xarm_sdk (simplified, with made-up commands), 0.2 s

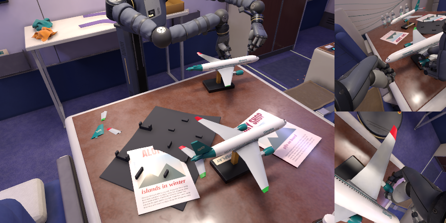R 600 14 827, 65 -15 -74, -63 43 -64, 21, tips 15 28 125, 24 64 126, 6 64 126, -10 42 58, -22 41 53. L 671 125 858, -16 -30 -94, -80 60 -6, 0, tips 15 -41 123, 24 -50 125, 6 -49 125, -10 -42 60, -22 -40 55. Base. Camera 1113 -1085 1444, -52 59 -62, 78 62 -7
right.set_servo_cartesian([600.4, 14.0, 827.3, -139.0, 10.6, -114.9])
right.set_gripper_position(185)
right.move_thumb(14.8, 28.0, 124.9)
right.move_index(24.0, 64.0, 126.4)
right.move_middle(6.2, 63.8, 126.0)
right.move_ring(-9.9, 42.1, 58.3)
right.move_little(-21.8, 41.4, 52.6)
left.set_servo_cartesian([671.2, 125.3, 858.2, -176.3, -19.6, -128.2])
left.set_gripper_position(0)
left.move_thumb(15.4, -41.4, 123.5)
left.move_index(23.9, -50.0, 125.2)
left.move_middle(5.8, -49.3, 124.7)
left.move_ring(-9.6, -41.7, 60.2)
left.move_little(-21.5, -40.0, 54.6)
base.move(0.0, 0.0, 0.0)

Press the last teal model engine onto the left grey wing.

right.set_servo_cartesian([600.6, 14.5, 827.4, -139.0, 10.6, -114.9])
right.set_gripper_position(228)
right.move_thumb(14.8, 25.0, 124.8)
right.move_index(24.0, 67.0, 126.4)
right.move_middle(6.1, 66.8, 126.0)
right.move_ring(-10.0, 42.0, 58.3)
right.move_little(-21.3, 41.7, 51.8)
left.set_servo_cartesian([671.2, 125.4, 858.3, -176.3, -19.6, -128.2])
left.set_gripper_position(4)
left.move_thumb(15.8, -44.0, 122.6)
left.move_index(23.7, -48.5, 124.8)
left.move_middle(5.6, -48.7, 124.4)
left.move_ring(-9.6, -41.8, 60.1)
left.move_little(-21.3, -39.8, 54.6)
base.move(-0.1, 0.0, 0.0)
